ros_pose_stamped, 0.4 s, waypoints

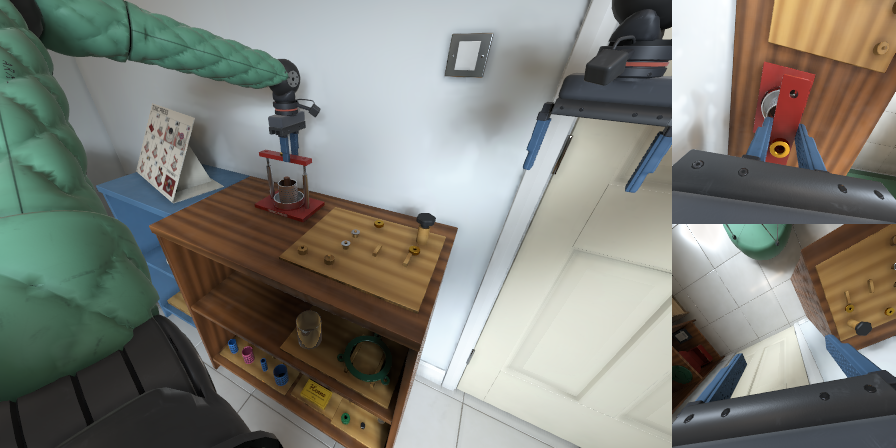R 639 62 1110, 0 0 -100, 0 100 0, 110. L 631 715 985, 0 -1 -100, -97 -23 1, 32. Camera 126 66 1260, 62 57 -54, 68 -74 0
right_pose: {position: {x: 0.6386, y: 0.0619, z: 1.1097}, orientation: {x: 0.000, y: -1.000, z: 0.001, w: 0.001}}
right_gripper: {position: 0.1100}
left_pose: {position: {x: 0.6312, y: 0.7148, z: 0.9847}, orientation: {x: 0.785, y: -0.619, z: 0.000, w: 0.004}}
left_gripper: {position: 0.0315}

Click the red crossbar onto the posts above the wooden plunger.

right_pose: {position: {x: 0.6385, y: 0.0619, z: 1.1097}, orientation: {x: 0.000, y: -1.000, z: 0.002, w: 0.001}}
left_pose: {position: {x: 0.6315, y: 0.7146, z: 0.9748}, orientation: {x: 0.785, y: -0.619, z: 0.000, w: 0.003}}
left_gripper: {position: 0.0218}
